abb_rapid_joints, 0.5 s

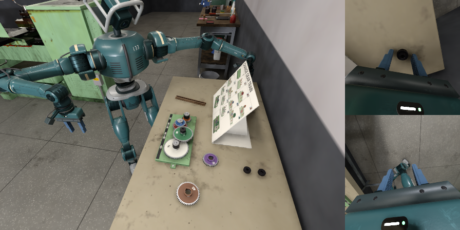R joints 112 86 -113 133 -89 89 79, 310 -330 112, 0 0 -100, -52 -85 0, 50. L joints 81 87 -104 46 -74 73 -32, 285 749 19, 0 0 -100, -20 98 0, 48. Torso joints 392. Base. Camera 1025 -161 687, -68 32 -66, 44 90 -3
T_ROB_R: MoveAbsJ [112.3,85.6,-112.6,133.3,-89.1,88.6,78.7], vmax, fine, tool0;
T_ROB_R: g_MoveTo 50.3;
T_ROB_L: MoveAbsJ [81.4,86.6,-104.3,45.8,-73.9,73.3,-31.8], vmax, fine, tool0;
T_ROB_L: g_MoveTo 48.1;
Set_torso [392.4];
Set_base [0.0,0.0,0.0];

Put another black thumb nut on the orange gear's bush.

T_ROB_L: MoveAbsJ [80.4,85.7,-104.7,44.5,-72.8,73.0,-32.4], vmax, fine, tool0;
T_ROB_L: g_MoveTo 8.1;
Set_base [0.0,0.1,0.0];
